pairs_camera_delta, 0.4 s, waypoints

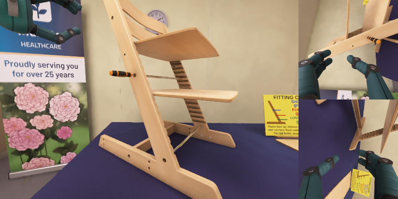R 422 108 262, -17 38 91, -11 -92 37, 46, tips 0 -32 145, 12 31 147, -12 32 146. L -199 -191 328, 58 -11 81, 0 99 14, 38, tips 0 5 144, 12 -51 147, -12 -48 147. Base. Head 5 7. Camera 361, 0 -99 -13

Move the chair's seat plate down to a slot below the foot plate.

R: position x=+1 y=+0 z=+0 rotation rx=+0.0 ry=+0.0 rz=+0.1 grip=+1 thumb thumb_x=+0 thumb_y=+0 thumb_z=+0 index index_x=+0 index_y=+0 index_z=+0 middle middle_x=+0 middle_y=+0 middle_z=+0 | L: position x=+1 y=+0 z=+0 rotation rx=+0.0 ry=+0.0 rz=+0.0 thumb thumb_x=+0 thumb_y=+0 thumb_z=+0 index index_x=+0 index_y=+0 index_z=+0 middle middle_x=+0 middle_y=+0 middle_z=+0 | base forward=+1 left=-52 turn_left=+3.4 | head pan=-0.1 tilt=+0.0
